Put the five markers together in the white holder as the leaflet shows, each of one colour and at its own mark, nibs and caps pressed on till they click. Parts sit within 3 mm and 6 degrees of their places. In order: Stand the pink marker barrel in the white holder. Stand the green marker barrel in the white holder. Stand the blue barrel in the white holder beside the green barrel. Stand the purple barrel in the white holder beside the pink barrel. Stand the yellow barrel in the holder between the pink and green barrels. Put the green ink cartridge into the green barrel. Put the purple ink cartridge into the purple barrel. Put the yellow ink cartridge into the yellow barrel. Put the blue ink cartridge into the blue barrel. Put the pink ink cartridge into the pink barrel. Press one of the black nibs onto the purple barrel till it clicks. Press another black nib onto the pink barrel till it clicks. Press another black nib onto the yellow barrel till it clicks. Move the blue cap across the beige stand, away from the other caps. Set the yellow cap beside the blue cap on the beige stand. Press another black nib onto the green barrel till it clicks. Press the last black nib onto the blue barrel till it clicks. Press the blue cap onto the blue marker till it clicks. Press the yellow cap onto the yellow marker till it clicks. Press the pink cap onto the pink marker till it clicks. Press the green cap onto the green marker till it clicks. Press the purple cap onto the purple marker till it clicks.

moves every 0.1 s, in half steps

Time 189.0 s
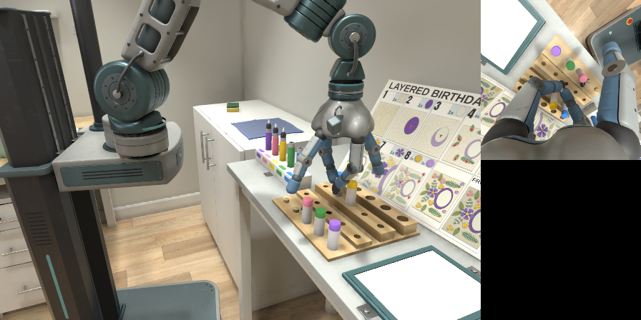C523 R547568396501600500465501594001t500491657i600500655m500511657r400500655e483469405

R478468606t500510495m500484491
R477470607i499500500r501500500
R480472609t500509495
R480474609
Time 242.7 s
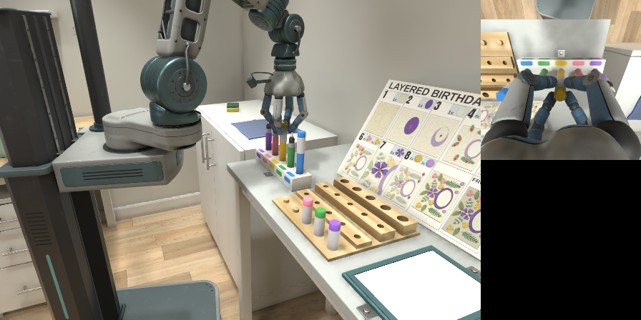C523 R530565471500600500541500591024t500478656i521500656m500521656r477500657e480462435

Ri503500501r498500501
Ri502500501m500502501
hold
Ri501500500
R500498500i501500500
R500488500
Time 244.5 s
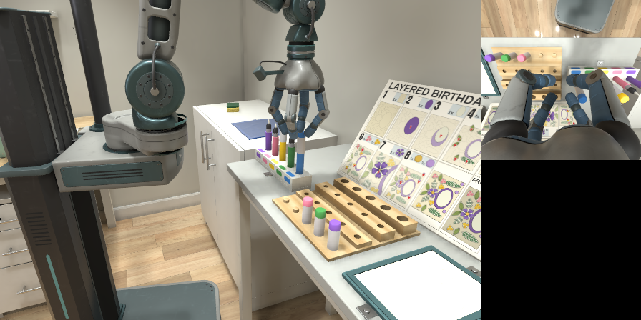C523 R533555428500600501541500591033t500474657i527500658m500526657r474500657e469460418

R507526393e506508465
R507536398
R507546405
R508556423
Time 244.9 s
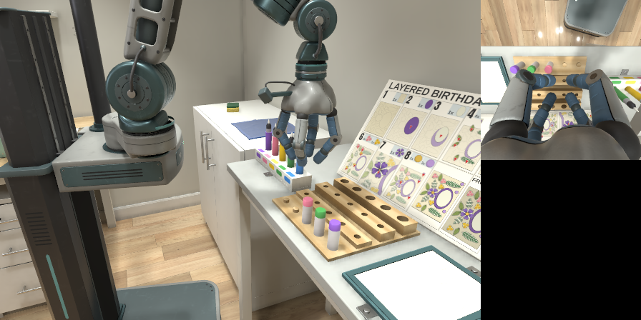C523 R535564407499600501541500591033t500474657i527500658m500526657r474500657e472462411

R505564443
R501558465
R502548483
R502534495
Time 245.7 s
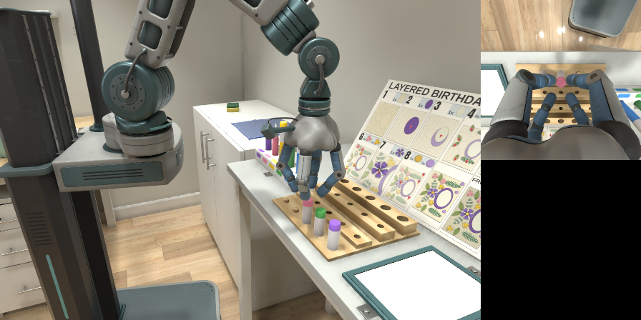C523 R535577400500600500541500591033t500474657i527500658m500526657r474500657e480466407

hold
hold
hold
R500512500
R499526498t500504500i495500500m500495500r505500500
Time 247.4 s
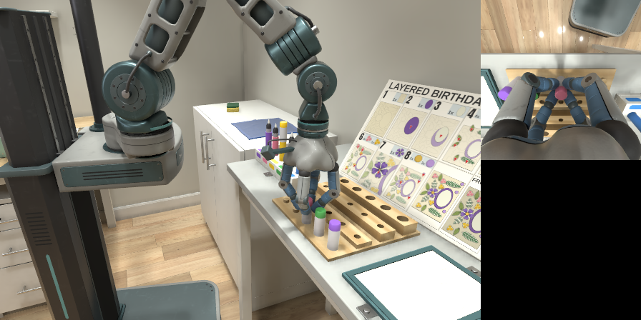C523 R535588401500600500541500591015t500483656i518500657m500517657r484500656e486470407

R498482501
R499460503
R499436507
R498420522
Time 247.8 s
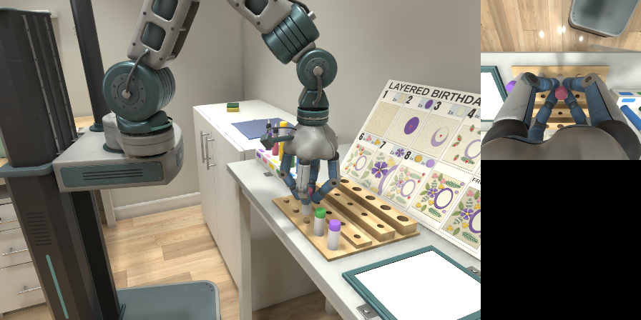C523 R535580401500600500541500591015t500483656i518500657m500517657r484500656e481467408

R495414537
R494420556
R492428573
R490442585
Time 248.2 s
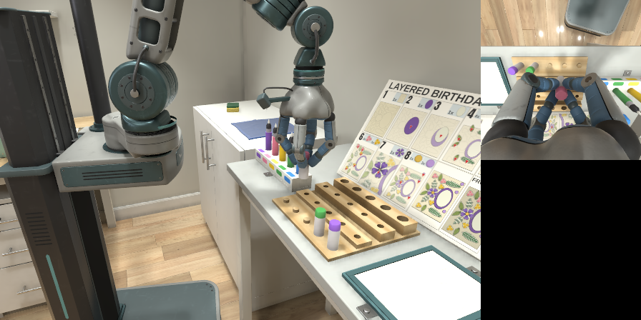C523 R534563412501600500542500591015t500483656i518500657m500517657r484500656e471462412

R489454595
R489464600
R489470604
R487474605e499498519
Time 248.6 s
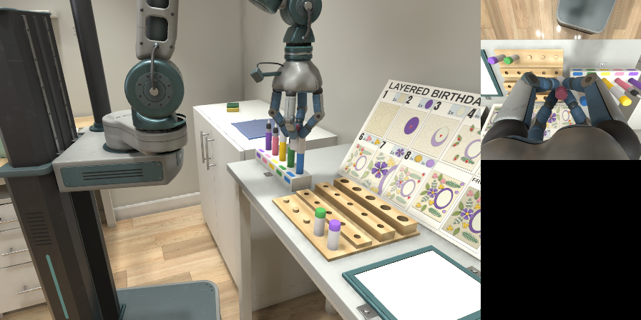C523 R531555432500600500542500591015t500483656i518500657m500517657r484500656e467460418

R487474605
R486474604
R489474604
R489476604t500520488i464501474
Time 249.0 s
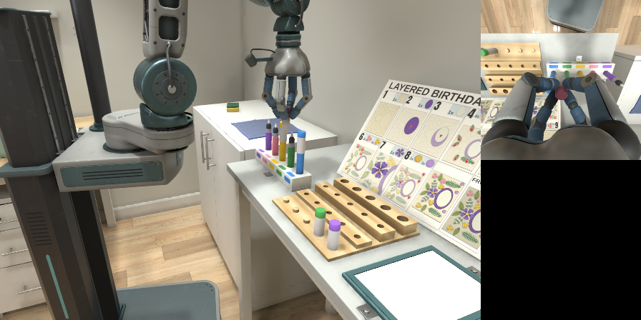C523 R529549454500600499542500591015t500483655i518500657m500517657r484500656e468460423

R486480604
R489488600
R489500593
R491512571
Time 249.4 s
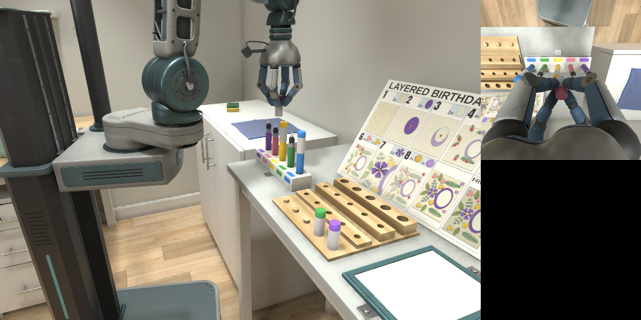C523 R526547475500600499542500591015t500483656i517500657m500517657r484500656e473460432

R494522547
R497524527
R500520512
R499512503
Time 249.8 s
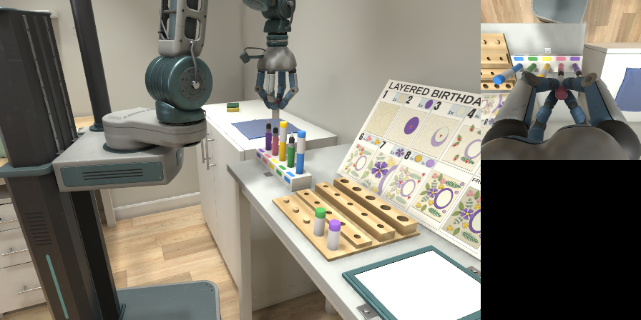C523 R525551483500600500541500591015t500483656i517500657m500517657r484500656e476461436

R500506500
hold
hold
hold
hold
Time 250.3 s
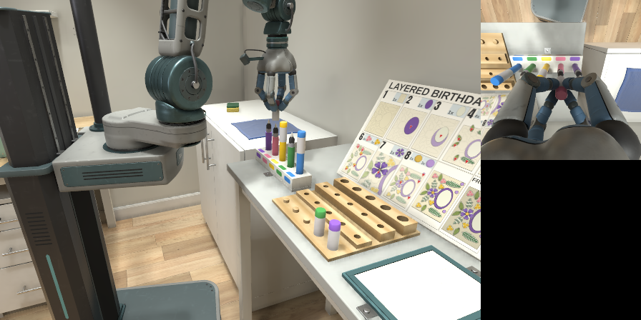C523 R525552483500600500541500591015t500483656i517500657m500517657r484500656e476461437

R499512498i464501474m501465475r534501476
R499524498
R499534498
R500538500
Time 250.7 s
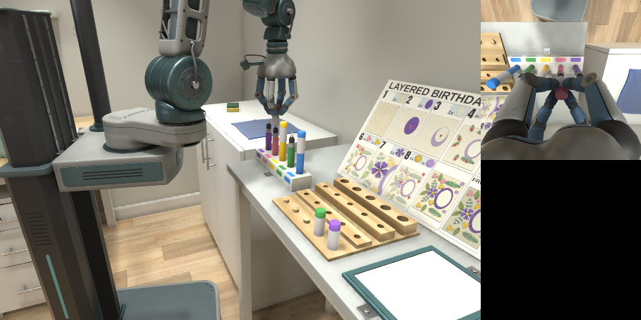C523 R525556482500600500541500591015t500483656i517500657m500517657r484500656e478461438

R500536500
R500534500
R500528500
R500522500
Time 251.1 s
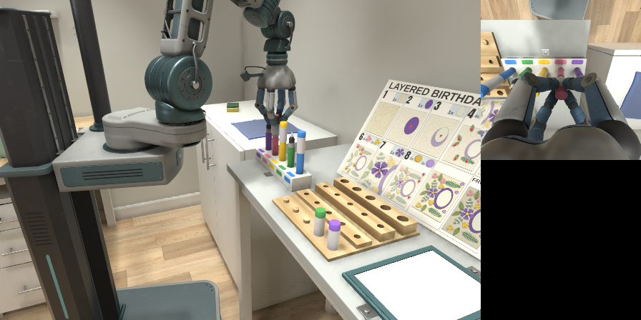C523 R525563482500600500541500591015t500483656i517500657m500517657r484500656e480462440

R499518498
R499516498
R499518498t500520489i464501474m501465475r534501476
R500518500i464501474m501465475r534501476
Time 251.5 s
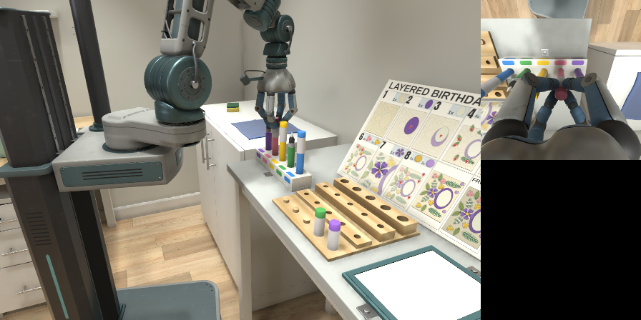C523 R525565483500600500541499591014t500483656i517500657m500517656r484500656e481462440

R499520498t500521487i465500476m500466476
R499518498
R498510496
R499502498
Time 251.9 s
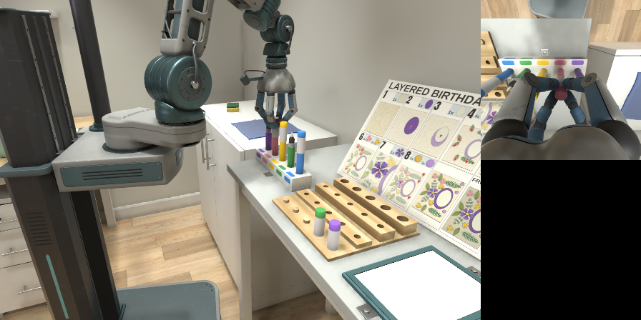C523 R525565483500600500541500591014t500483655i517500657m500517656r484500656e481462440

R499500498
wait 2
Rt500511495i481500490m500481490r519500490
Rt500499500i500500499m500499500r501500500
Rt500498500i502500500m500502500r498500500
Rt500496500i504500500m500504500r496500500
Rr497500499
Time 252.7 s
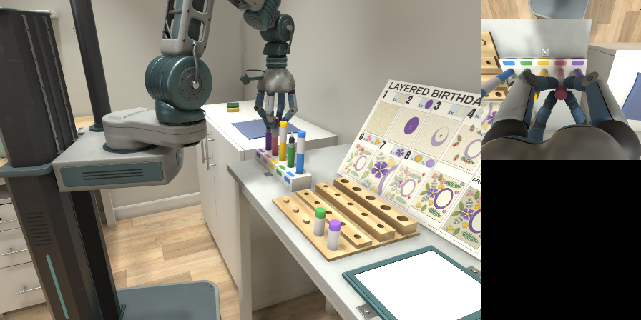C523 R525565482500600500541500591020t500480656i520500657m500519657r481500657e480462440

hold
Ri503500500m500503500r497500500
Rt500498501m500503500r496500501
hold
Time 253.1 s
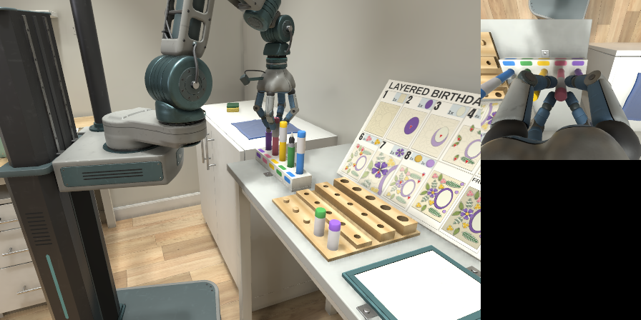C523 R525565482500600500541500591027t500477657i524500657m500523657r477500657e481462440

Rt500498501m500502500
Rt500498501
Ri501500500r499500500
hold
R500498500
R500488500
R502474499
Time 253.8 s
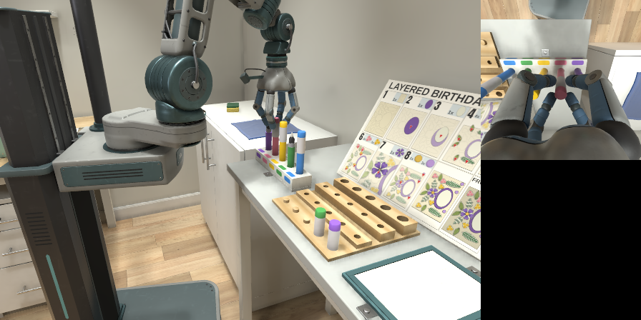C523 R525563482500600500541500591030t500475658i525500657m500525657r475500657e480462440

R502452495
R502438487
R503440469
R507454446t500498500i502500500m500502500r498500500
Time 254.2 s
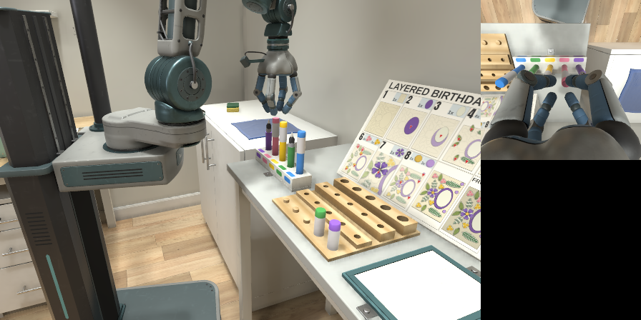C523 R526552478500600500541500591030t500475658i525500657m500525657r475500657e476460435

R513474420
R517490402
R515506396
R514514394
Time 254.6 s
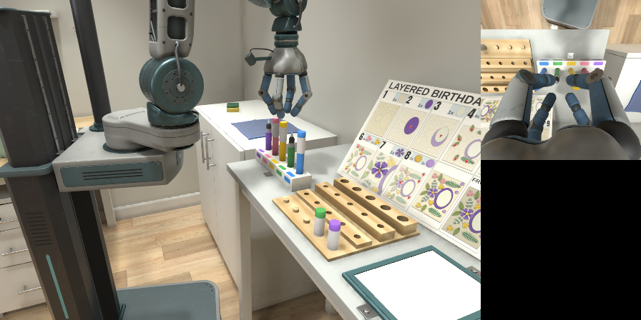C523 R529550458500600500541500591034t500473658i527500657m500526657r473500657e470460426

R515518396
R516520393e494504464
R516520393
R516520393
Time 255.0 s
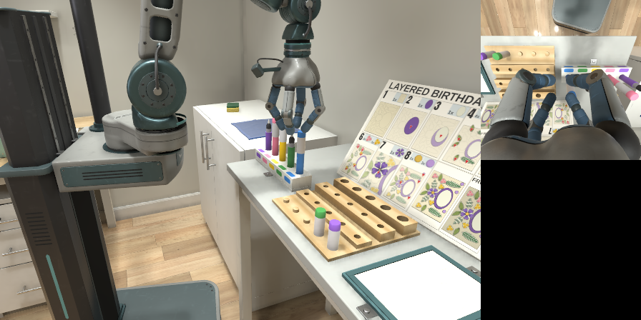C523 R532555435500600500541500591034t500473658i527500657m500526657r473500657e469460419

R516520397
R516522397
R515522396
R515524396
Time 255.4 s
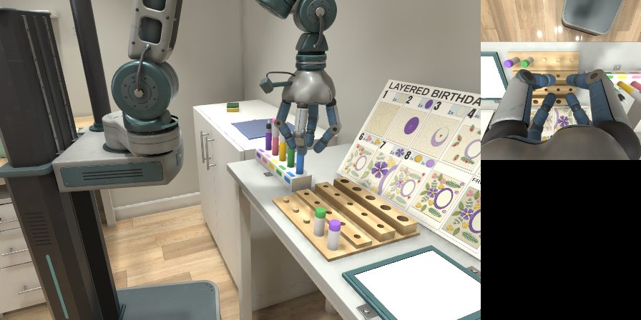C523 R536559413500600501541500591034t500473658i527500657m500526657r473500657e471462413

R516532397
R515540403
R511548416
R510554435
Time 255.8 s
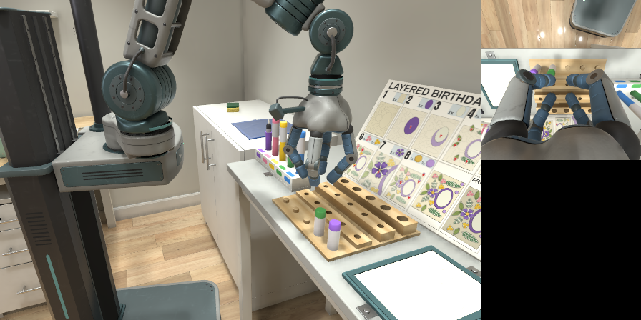C523 R539568394499600501541500591034t500473658i527500657m500526657r473500657e478465406

R507552459
R505544479
R501530490
R501518497
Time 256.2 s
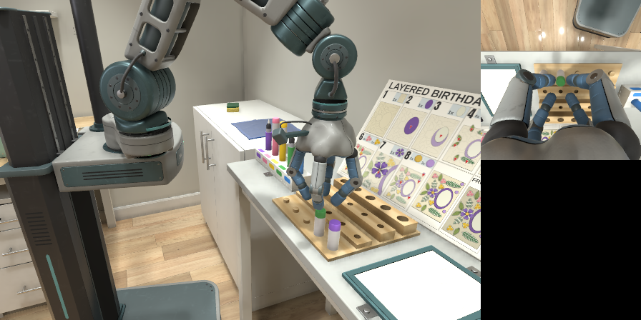C523 R540577389500600500541500591034t500473658i527500657m500526657r473500657e483468403

R500510500
hold
hold
R500500500
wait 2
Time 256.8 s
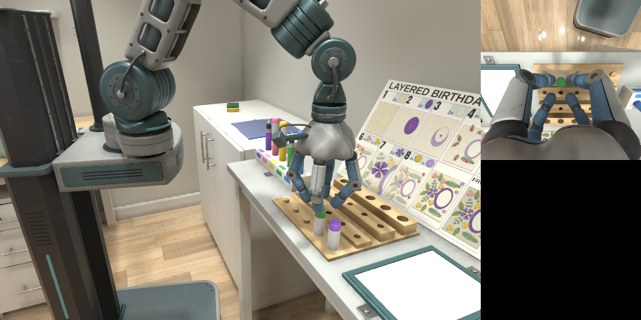C523 R539577389500600500541500591034t500473658i527500657m500526657r473500657e483469403

hold
R500512500
R500526500t500505500i496500500m500496500r505500500
R500538500
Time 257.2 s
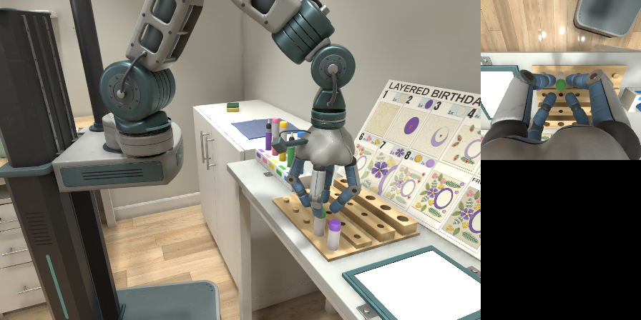C523 R539581389500600500541500591030t500476658i525500657m500525657r475500657e485470402

R500542500t500505500i496500500
R500534500t500505500i496500500m500496500r505500500
R500522500t500505500i496500500r505500500
R500512500t500505500i496500500m500496500r505500500
